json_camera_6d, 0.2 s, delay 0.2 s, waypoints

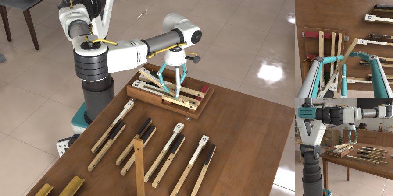R 108 -25 1419, 3 77 64, -79 41 -45, 28, tips 0 -7 199, 23 13 200, -23 14 199. Base. Camera 1764, -2 -75 -66
{"arm": {"position": [0.108, -0.025, 1.419], "rotation": [0.607, 0.492, -0.624, -0.794, 0.407, -0.451], "gripper": 0.028, "thumb": [0.000, -0.007, 0.199], "index": [0.023, 0.013, 0.200], "middle": [-0.023, 0.014, 0.199]}, "base": [0.000, 0.000, 0.000]}

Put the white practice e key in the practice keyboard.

{"arm": {"position": [0.168, -0.079, 1.479], "rotation": [0.824, 0.328, -0.462, -0.565, 0.541, -0.623], "gripper": 0.014, "thumb": [0.000, 0.002, 0.196], "index": [0.022, 0.007, 0.199], "middle": [-0.023, 0.008, 0.199]}, "base": [0.000, 0.000, 0.000]}
